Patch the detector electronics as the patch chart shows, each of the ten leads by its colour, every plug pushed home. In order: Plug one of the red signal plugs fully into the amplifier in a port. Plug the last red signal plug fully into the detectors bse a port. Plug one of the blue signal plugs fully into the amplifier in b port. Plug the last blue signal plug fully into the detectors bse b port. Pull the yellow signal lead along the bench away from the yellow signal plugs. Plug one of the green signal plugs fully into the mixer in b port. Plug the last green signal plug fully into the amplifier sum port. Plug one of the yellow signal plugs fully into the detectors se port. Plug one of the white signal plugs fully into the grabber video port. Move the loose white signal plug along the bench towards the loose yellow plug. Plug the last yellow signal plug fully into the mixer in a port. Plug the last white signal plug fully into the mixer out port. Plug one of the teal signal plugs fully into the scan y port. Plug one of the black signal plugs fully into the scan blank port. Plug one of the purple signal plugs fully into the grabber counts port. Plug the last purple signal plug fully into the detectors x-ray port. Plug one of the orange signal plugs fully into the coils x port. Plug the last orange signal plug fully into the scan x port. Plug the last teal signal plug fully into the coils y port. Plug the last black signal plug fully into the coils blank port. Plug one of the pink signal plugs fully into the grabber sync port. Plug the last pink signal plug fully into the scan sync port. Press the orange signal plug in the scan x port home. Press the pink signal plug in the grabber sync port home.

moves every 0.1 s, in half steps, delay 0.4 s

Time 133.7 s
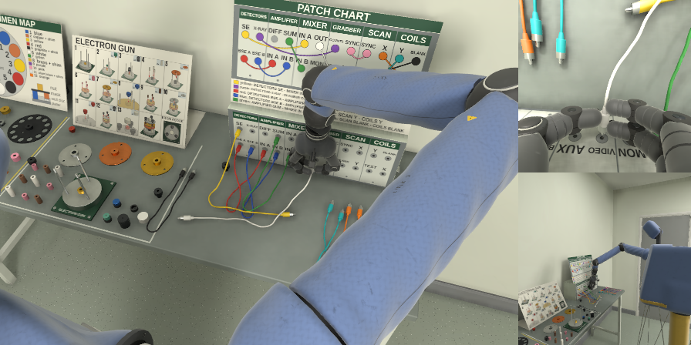C549 R535733453505599516404500527005t500485659i515510660m485514661e582595358

R499496509
R500496512
R502494513
R503494514
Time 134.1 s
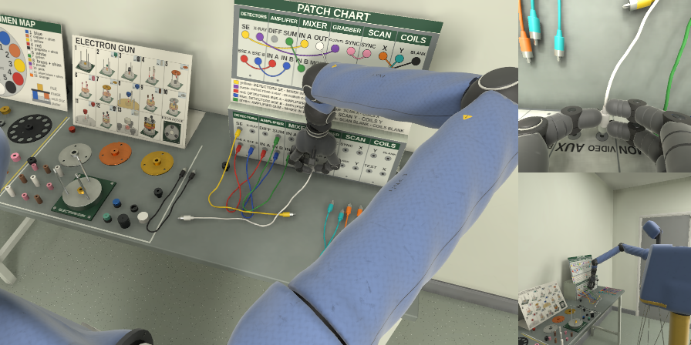C549 R536733455504599515404500529005t500485659i515510660m485514661e581596360

R502492515
R500494512
R500494512
hold
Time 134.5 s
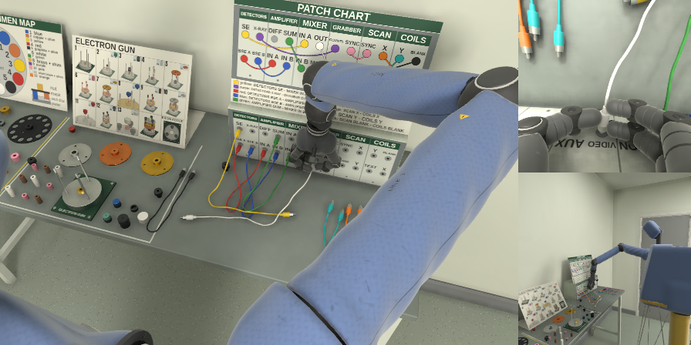C549 R536733457504599515404500529005t500485659i515511660m485513661e580596360

hold
hold
R500494504m500494497
R499494502t500505497i500497499m500496497
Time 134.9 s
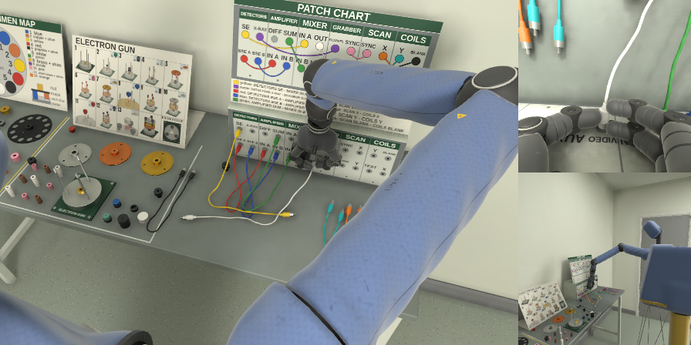C549 R537733458504599514404500529005t500485659i515511660m485513661e580596361

R496494495502500501500t500501498i500501499m500500498
R493494489503500502500t500497499i500505500m500503499
R491496476505500503500t500497499i500506500m500504499e520502479
R490498470505500503500t500496500i500506501m500504500e521502478
R488498478t500498500i500503500
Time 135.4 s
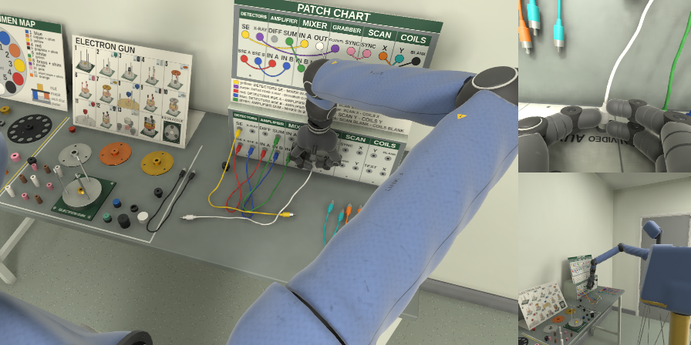C549 R537733458504599515404500529005t500485659i515511660m485513661e580596361

R484500492i500501500
R489500507
R499500513
R502496513
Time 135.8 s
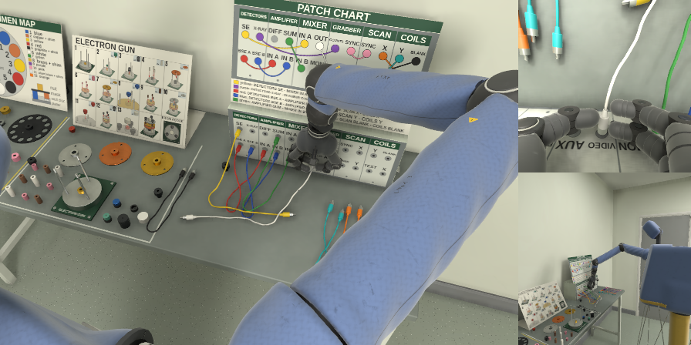C549 R535733455502598518404497528013t500482658i515517660m485516660e583596357

R502494513
R500494514
R502494515t500501500
R500496512500500500500
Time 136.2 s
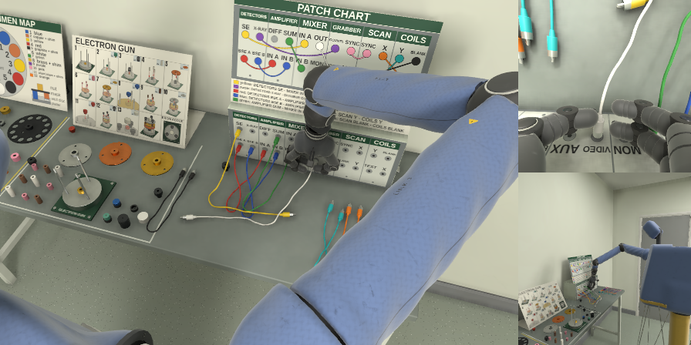C549 R534733455502598517404497529015t500481658i515518660m485517660e583596358

hold
Rt500502501
hold
hold
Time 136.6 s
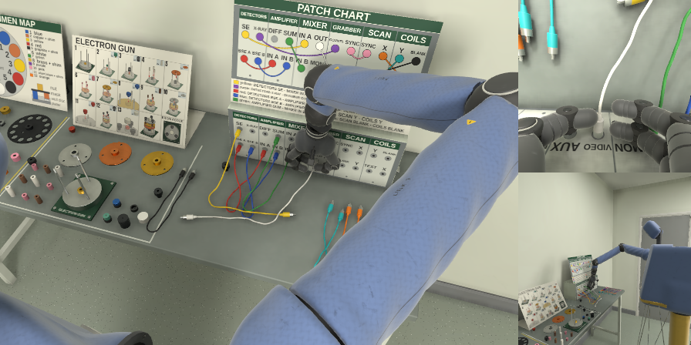C549 R534733456502598517404497529015t500480658i515518660m485517660e582597358

R499494494t500503500
R498488480
R500470474
R499448478500496500500t500500499e511468479
R497428479500482500500t500499500
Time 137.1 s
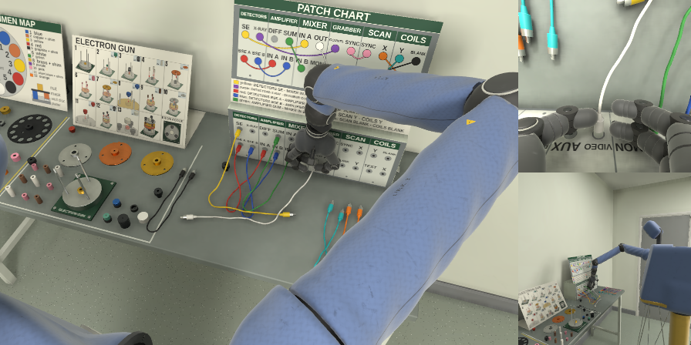C549 R534733456502598517404497529015t500480659i515518660m485517660e583597358

R489416476500466500500t500498500
R476414474501458498500
R456420468499452497500e500448477
R431444467498450499500e490458494
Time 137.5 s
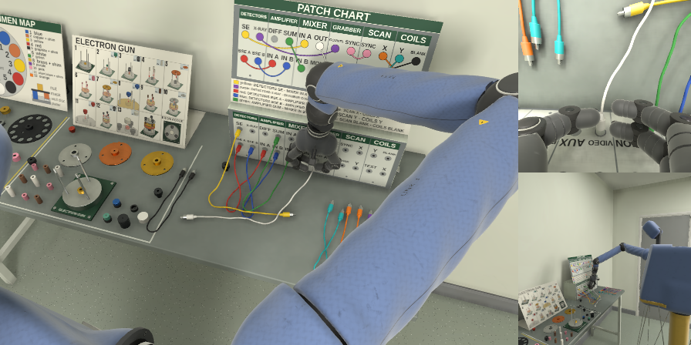C549 R534726452501598518404496527013t500483658i515518660m485517660e586590353

R411470468498448499500e482474510
R401488469498446499500e477486521
R399496470500444500500e475490525
R399498470500442500500e470490529
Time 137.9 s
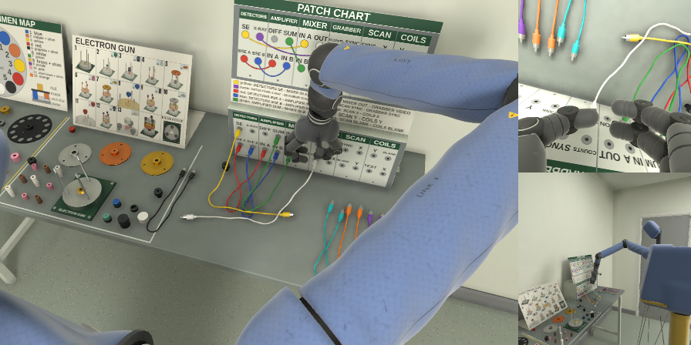C549 R530711447497598519400497500014t500481659i515518660m485517660e587582348

R397498469500442500500e466490533
R399498470500444500500e463492536
R399500470500444500500e460492538
R399500470500442500500e457492539
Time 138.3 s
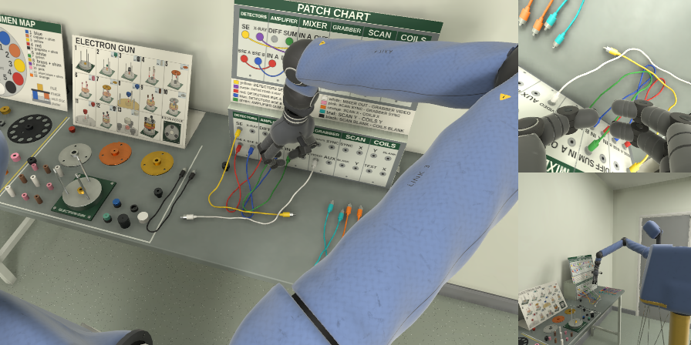C549 R508708440491598516410498457015t500481659i515518660m485517660e580576353

R396500471500442500500e450494542
R398498472500446500500e448492543
R399498470500448500500e442492544
R399498470500450500500e438492544
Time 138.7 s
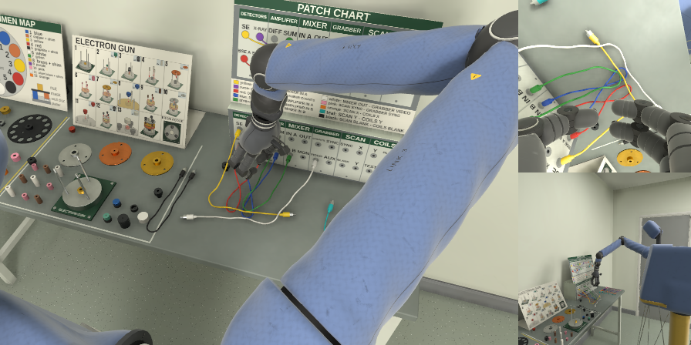C549 R490708434486598512431499428015t500481659i515518660m485517660e574573358

R400500471500450500500e435494544
R414500475500454500500e442496537
R430498480500460500500e452496529
R460498489500476500500e473500516
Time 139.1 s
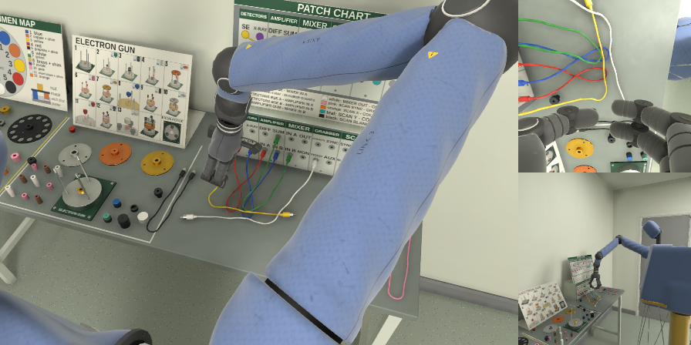C549 R469708428484598506465500406015t500481659i515518660m485517660e561570368

Re494504506
R499498497499498502500
hold
hold
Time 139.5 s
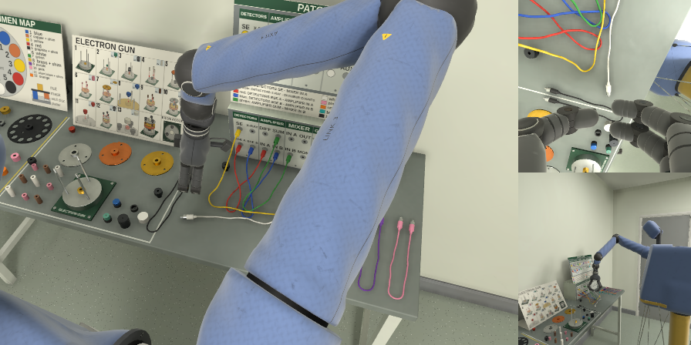C549 R451709423483599500498500400015t500481659i515518660m485517660e548568376

hold
hold
R496500500
hold
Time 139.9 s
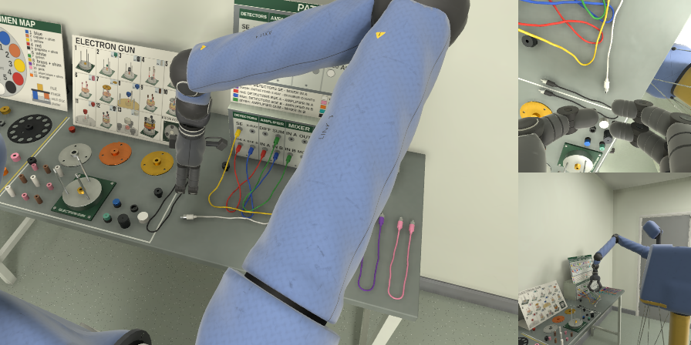C549 R449709422482598499502500400015t500481659i515518660m485517660e547568376

hold
hold
R495524497
R493552496501498498500
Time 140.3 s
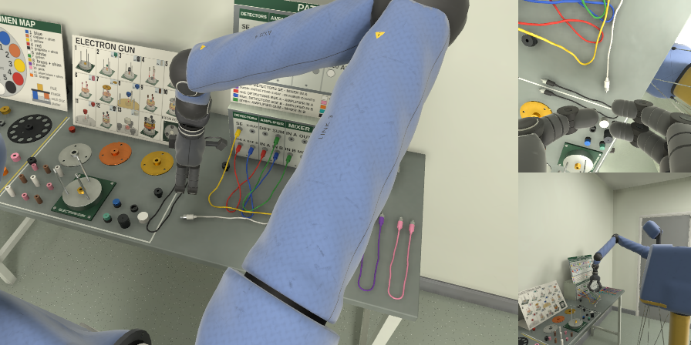C549 R449709423482598499502500400015t500481659i515518660m485517660e547568376

R492582495500496500500e488554530
R490596496
R493604496502498501500
R494600494503498499500e489574529
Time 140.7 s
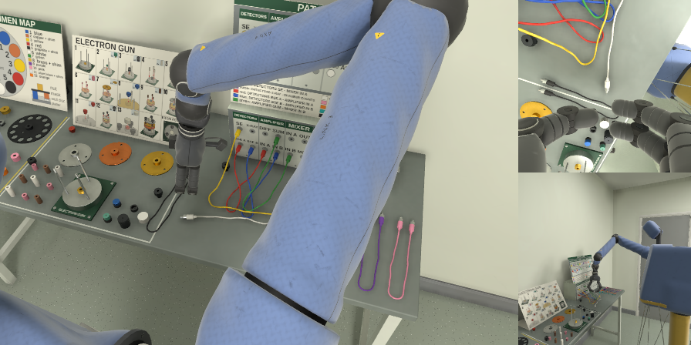C549 R449712422483598499502500400015t500481659i515518660m485517660e546572379

R496582495e488560523
R497562498e492548516
R498544499
R498532499
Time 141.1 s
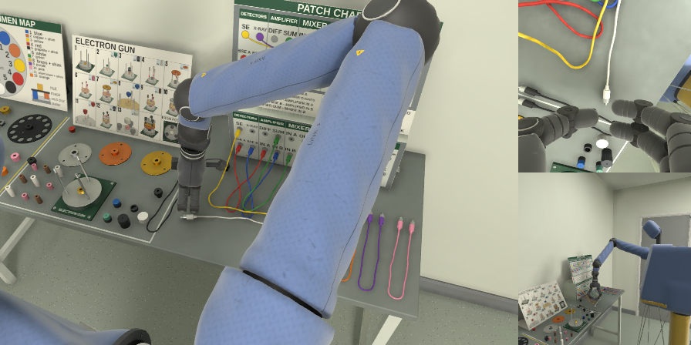C549 R447733422482598499504500400015t500481659i515518660m485517660e543586385

R498518499
R498504499
hold
hold
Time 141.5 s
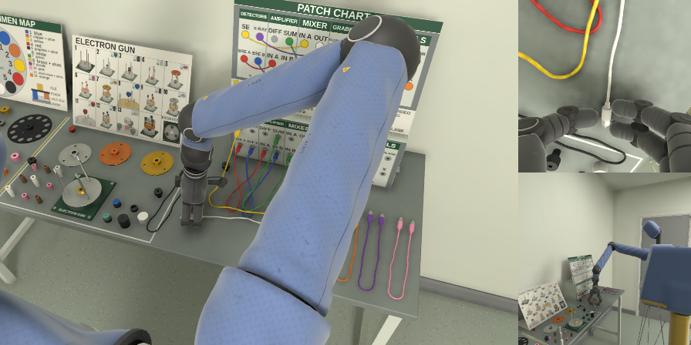C549 R447746422483599499505500400015t500481659i515518660m485517660e541594388

hold
hold
R498498499
hold
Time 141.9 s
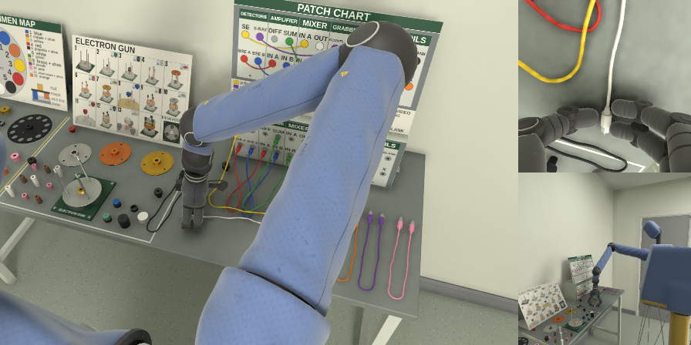C549 R447747422483599500505500400015t500481659i515518660m485517660e541595388

hold
R498498499t500505500i500496500m500495500
hold
Rt500505500i500495500
Rt500504500i500495500m500495500
Rt500499500i500495500m500500499
Rt500500499i500499500m500499499
R498498499t500503498i500498499m500497499
Rt500506497i500497498m500495498
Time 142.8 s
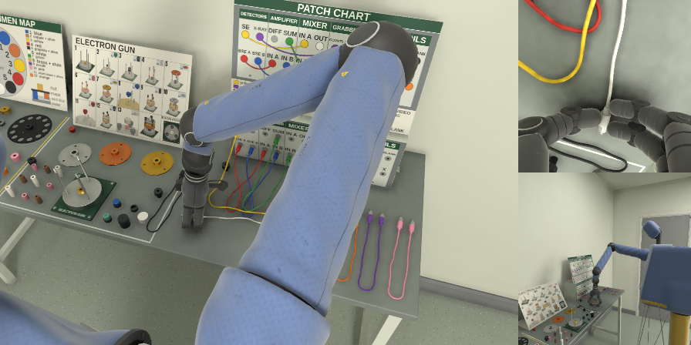C549 R447747422483599500505500400007t500485659i515514660m485514660e542595388

Rt500506497
hold
hold
R499492497
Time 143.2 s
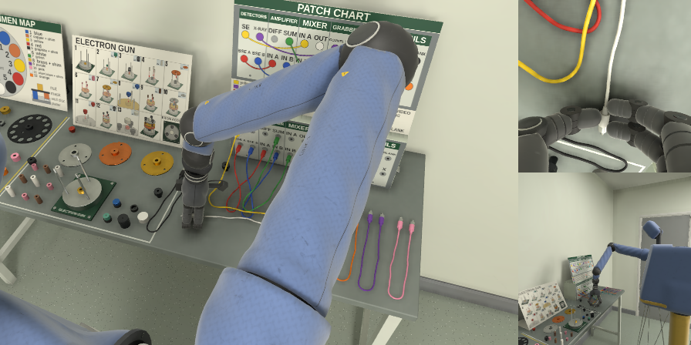C549 R447747422483599500505500400006t500485659i515512660m485514661e542595388

R502482497
R505468496
R509454494
R512434491500502500500e521456478
R515420491e525442471
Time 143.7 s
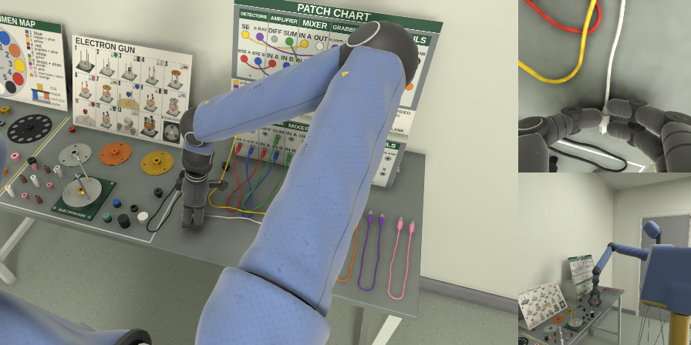C549 R448747422483599500505500400006t500485659i515512660m485514661e542594388

R519406488498504499500e527436465
R524398489498504499500e531436458
R530396486e539432449
R537400483500502500500e542436444
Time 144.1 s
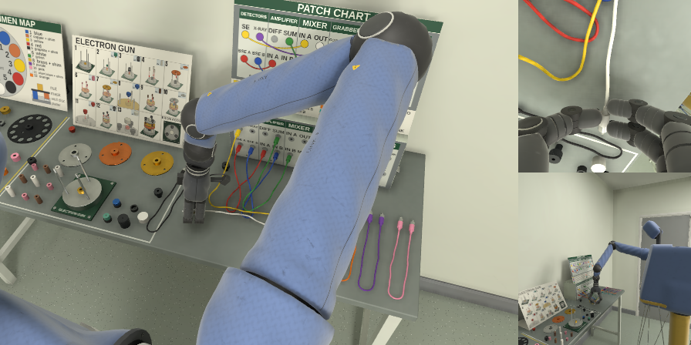C549 R450738421483598500504501400006t500485659i515512660m485514661e545588384

R550408477498504499500e551442437
R563420471497504501500e560452429
R575432467497504501500e566460424
R583444462e570470418
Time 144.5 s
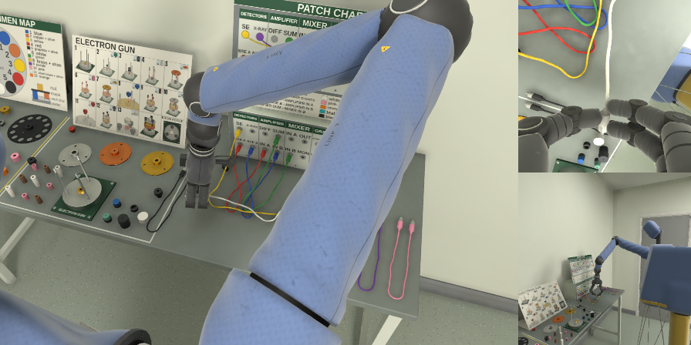C549 R456715418483598501502501400005t500485659i515512660m485514661e554569372

R586456460498502499500e570480418
R584472460498504499500e566492424
R555518468498504499500e547518463
R524568477498504499500e525546506
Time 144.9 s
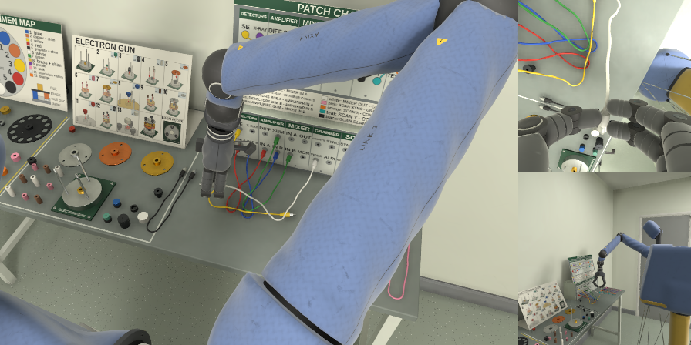C549 R469701413482598501499501400005t500485659i515512660m485514661e564561360

R493598489e501562540
R477602495499502497500e491566553
R471602498501504498500e486570557
R472602496e489574552
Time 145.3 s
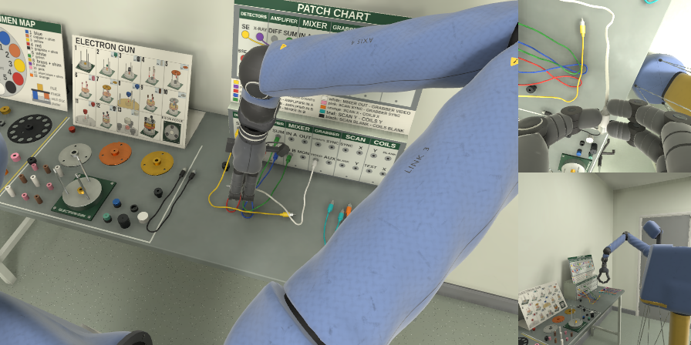C549 R485698405482598501496500400005t500485659i515512660m485514661e578562347

R474604496e484578552
R478602498e489584545
R480584502e505596529
R487572502e523612512
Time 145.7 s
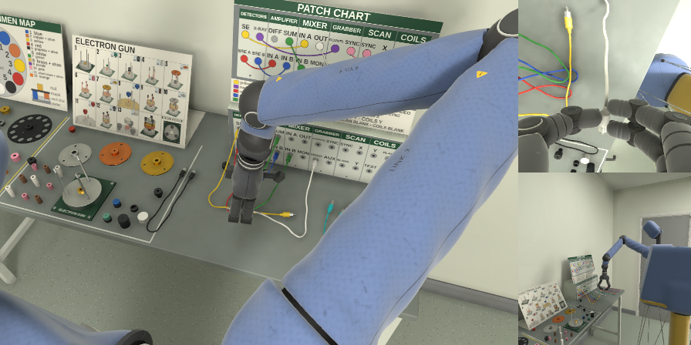C549 R482718404483599501494500400005t500485659i515512660m485514661e575572356

R492550502e529600499
R494534499e514566500
R494516499
hold
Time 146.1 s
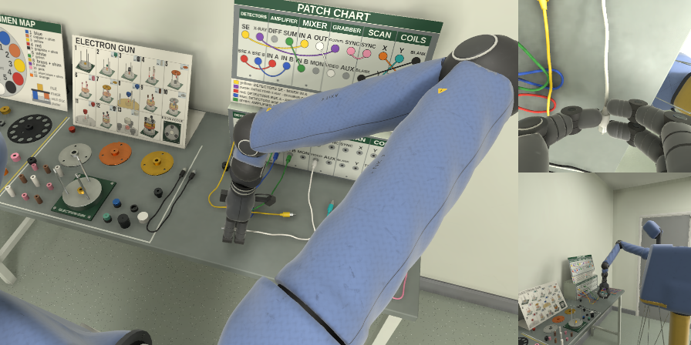C549 R478739404483599501494500400005t500485659i515512660m485514661e573590366

hold
hold
hold
Rt500503498i500499499m500497498
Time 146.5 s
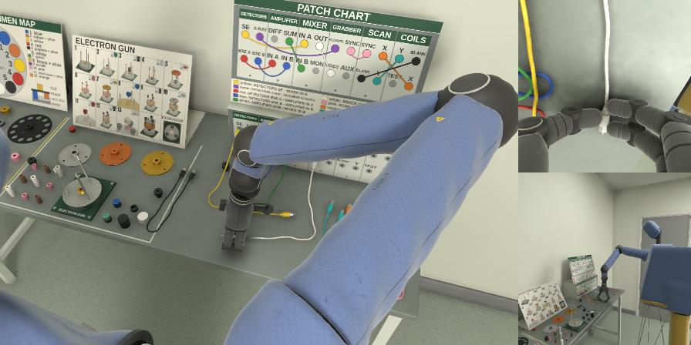C549 R477747404483598501494500400005t500485659i515512660m485514661e576603367

Rt500499499i500503500m500501499
Rt500496499i500506500m500503499
Rt500496500m500504500
hold
